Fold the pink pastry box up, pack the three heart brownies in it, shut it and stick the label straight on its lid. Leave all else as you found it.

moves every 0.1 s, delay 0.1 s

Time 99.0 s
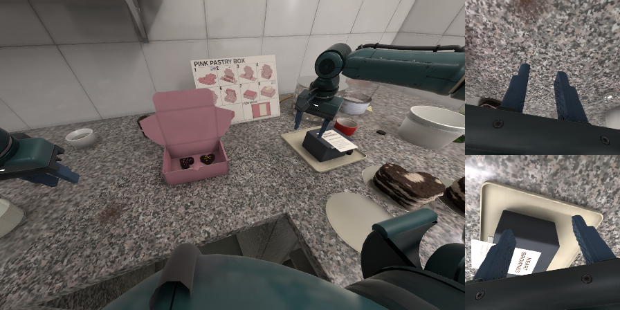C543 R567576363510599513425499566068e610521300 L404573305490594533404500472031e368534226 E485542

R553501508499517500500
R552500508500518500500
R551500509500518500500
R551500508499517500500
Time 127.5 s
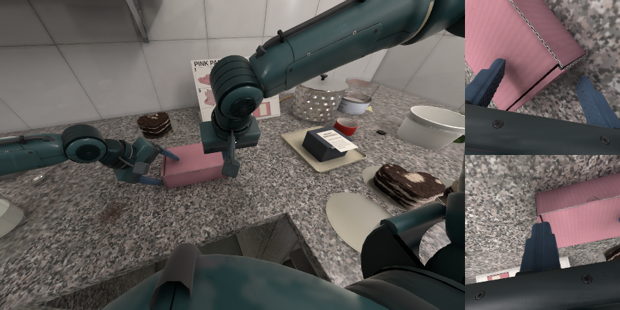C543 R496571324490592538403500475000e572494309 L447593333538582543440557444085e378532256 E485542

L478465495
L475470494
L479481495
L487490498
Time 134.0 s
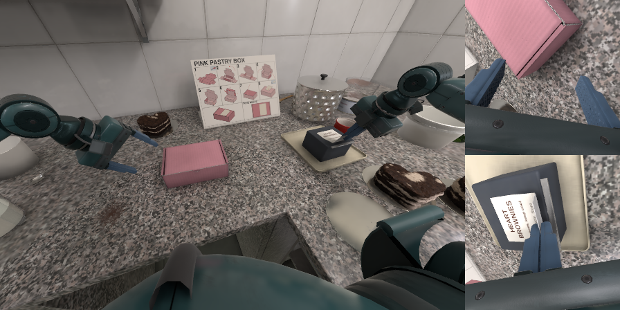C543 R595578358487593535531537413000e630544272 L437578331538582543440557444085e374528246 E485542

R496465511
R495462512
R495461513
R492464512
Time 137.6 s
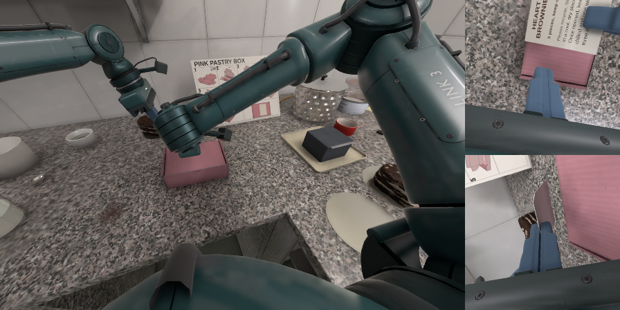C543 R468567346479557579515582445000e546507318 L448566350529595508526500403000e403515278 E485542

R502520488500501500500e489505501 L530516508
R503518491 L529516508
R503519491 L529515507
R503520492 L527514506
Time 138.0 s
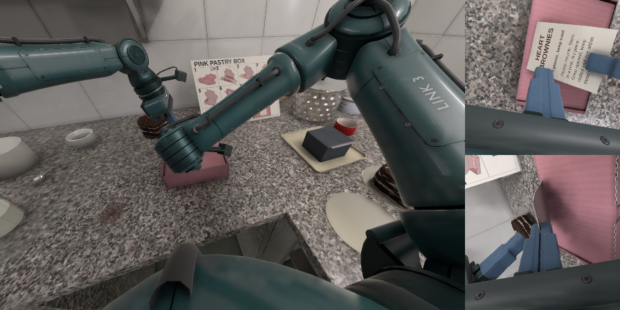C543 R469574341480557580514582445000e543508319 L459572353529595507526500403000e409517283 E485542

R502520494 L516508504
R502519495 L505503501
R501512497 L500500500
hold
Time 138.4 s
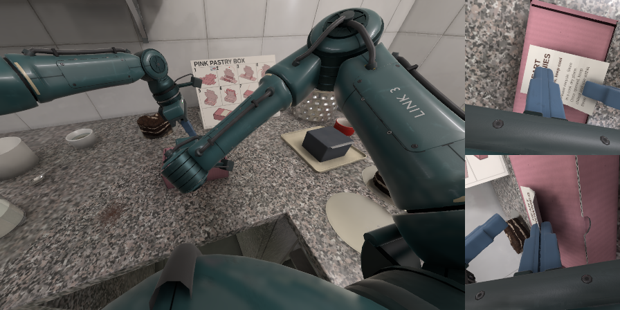C543 R470583338480557580514582445000e540513320 L467576355529595507526500403000e414520286 E485542

hold
hold
hold
hold
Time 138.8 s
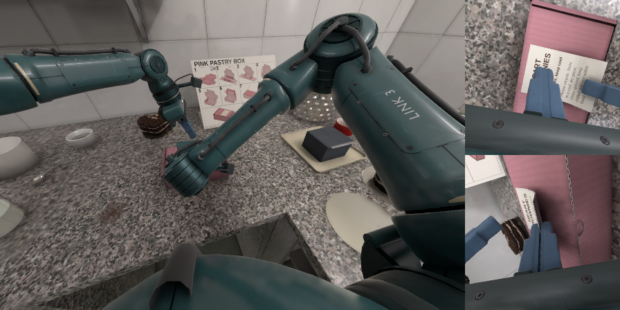C543 R470584338480557580514582445000e540514321 L467576355529595508526500403000e414520286 E485542

hold
L500499500
hold
hold
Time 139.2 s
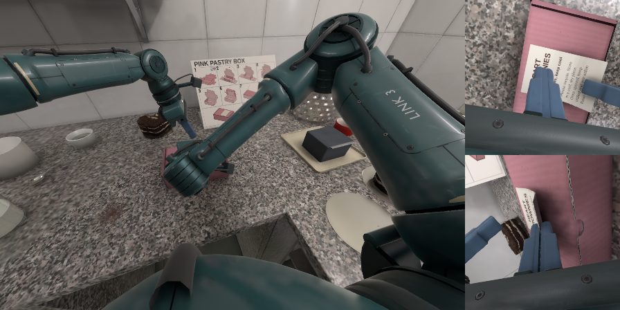C543 R470584338480557580514582445000e540514321 L467575355529595508526500403000e414520286 E485542

hold
hold
R499500500500499500500 L499519502
R498500500500498500500 L499535503e500514504
R498500500500498500500 L499534501
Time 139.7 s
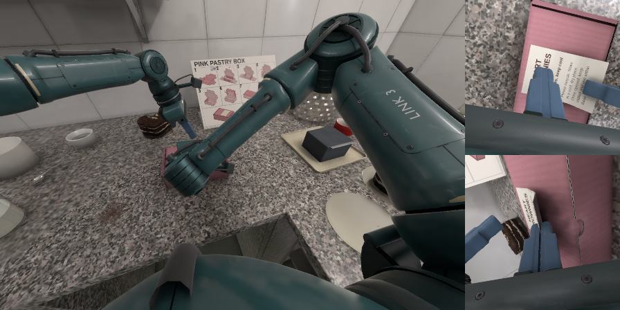C543 R470584338480557580514582445000e540514321 L467578355529595508526500403000e414521287 E485542

R499500500500499500513 L500520500
R500500500 L500510500
hold
L500505500
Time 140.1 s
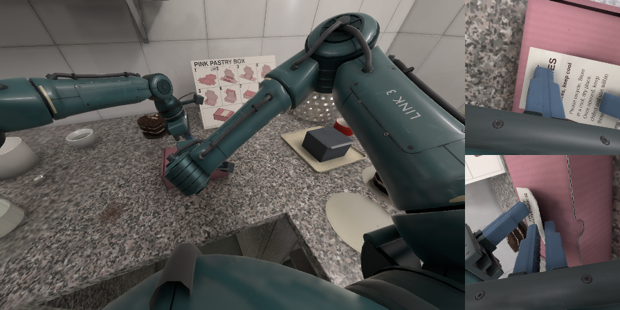C543 R470584338478557579515582445013e540514321 L467588356529595508526500403000e414525288 E485542

hold
hold
R500499499
R502493491
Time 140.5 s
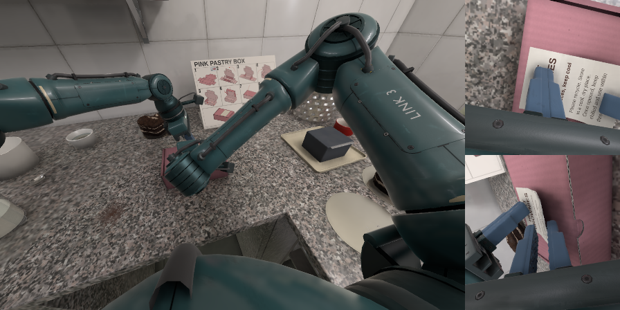C543 R470584338478557579515582445013e540514321 L467588356529595508526500403000e414525288 E485542

R507487482e502487495 L500503500
R520484482 L500497500
R532484488 L501491497
R537482494 L505490483
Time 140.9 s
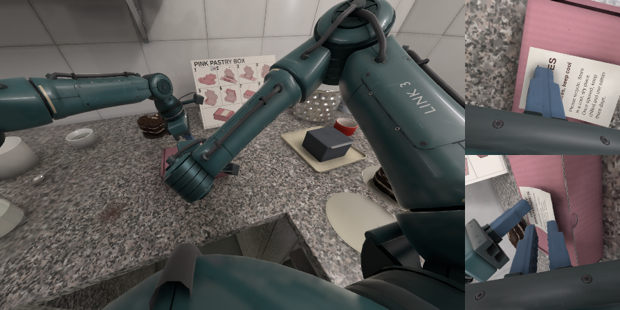C543 R474579332478557579516582445013e543509319 L467587356529595508526500403000e414525287 E485542

R537479497 L508496469e484485488
R534475499 L505507476
R533473502 L502514491
R531472504e548487482 L500512500
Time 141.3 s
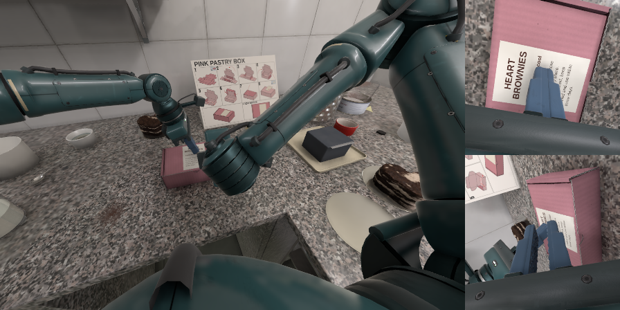C543 R490569330478557579515582445013e561503317 L469586347529595508526500403000e409520284 E485542

R527473505500500500540e545489480 L500503501
R516483503500500500540 L500496500
R506495502500501500540 L501489498
R500500501500501500533 L504489483500500499500
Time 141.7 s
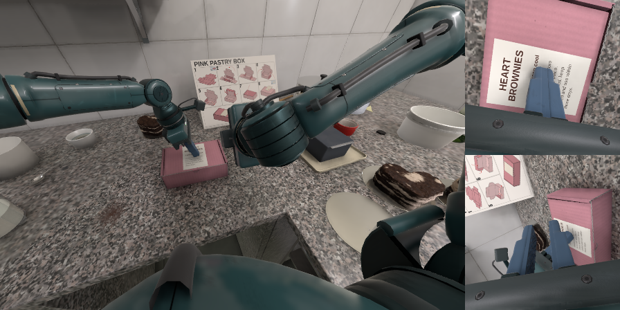C543 R501559332478557579515582445026e579499310 L469587346529595508526500403000e408520283 E485542

R499500500500500500500 L508496469e488486488
L506508476
L502515492
L500512500
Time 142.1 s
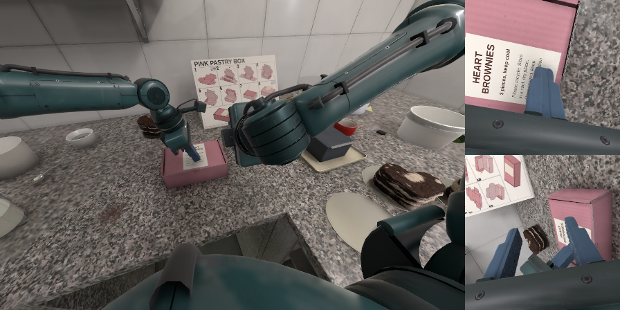C543 R501559332478557579515582445053e579499310 L472586337529595508526500403000e405517281 E485542

L500503500
L500492500
L497479499500500500540
L485467497500500500540
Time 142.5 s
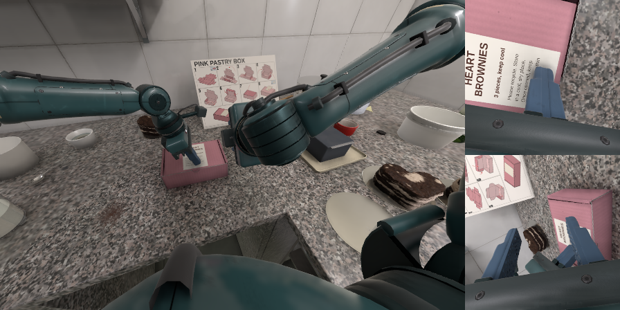C543 R501559332478557579515582445055e579499310 L472587337530595508526500403000e405518280 E485542

L473463494500500500540
L463467491500500500540e477487476
L461476491500500500534e477491476
L475487494
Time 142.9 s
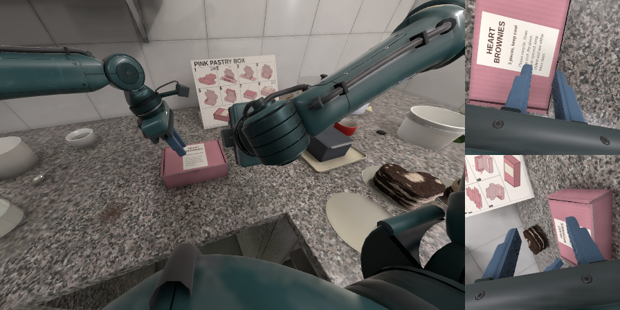C543 R501559332478557579515582445055e579499310 L461573334530595508526500403030e398512272 E485542

L492496498
L500500500
hold
hold
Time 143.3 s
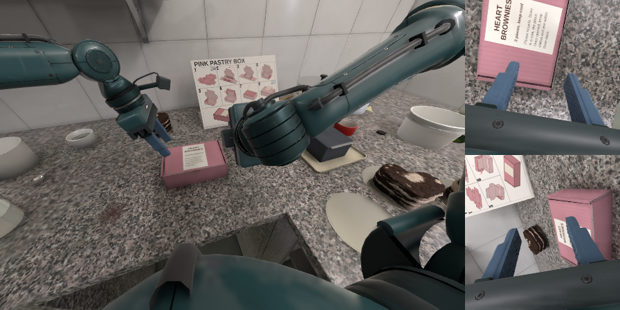C543 R501559332478557579515582445055e579499310 L455569333530595508526500403055e394512268 E485542

hold
hold
hold
hold
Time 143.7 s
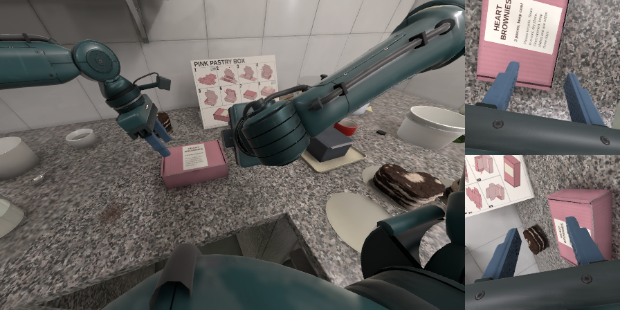C543 R501559332478557579515582445055e579499310 L455569333530595508526500403055e394512268 E485542

hold
hold
hold
hold
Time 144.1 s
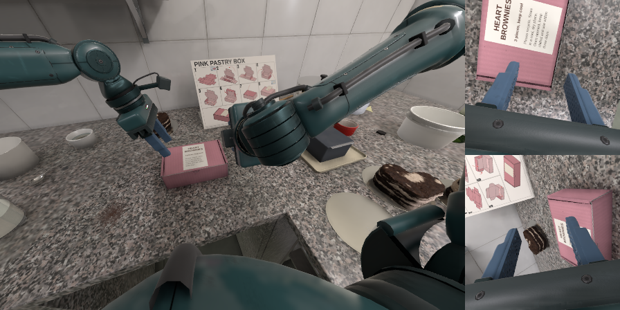C543 R501559332478557579515582445055e579499310 L455569333530595508526500403055e394512268 E485542

done
